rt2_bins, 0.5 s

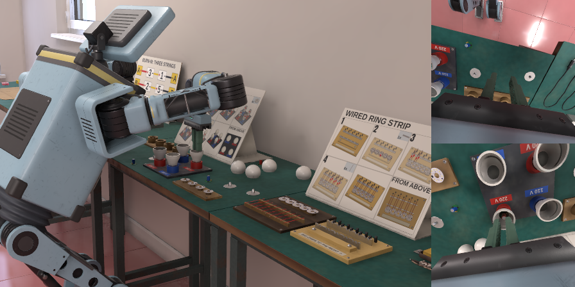R 465 -98 85, 0 1 -100, 7 100 1, 12. L 358 221 133, 0 0 -100, 7 100 0, 28. Base. Camera -726 -1790 603, 58 78 -24, 80 -60 1

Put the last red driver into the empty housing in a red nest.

0 150 94 136 131 124 174 190 128 128 128 128 128 128 190 128 128 128
